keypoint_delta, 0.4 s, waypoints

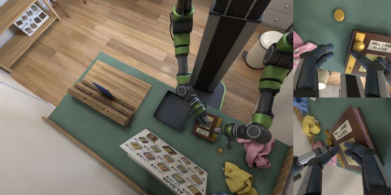R 227 952 184, 40 71 -58, -41 70 58, 13, tips 0 -16 146, 12 14 147, -12 14 147. L 313 956 121, 0 100 0, -93 0 37, 43, tips 0 31 146, 12 -29 147, -12 -29 147. Base. Camera 1011, -11 93 35, 99 12 0

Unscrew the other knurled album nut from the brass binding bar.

R499515504509486489495511510t500500500i500516503m500520503 L490500501496500502504500500t500500500i500500500m500500500 B500500500
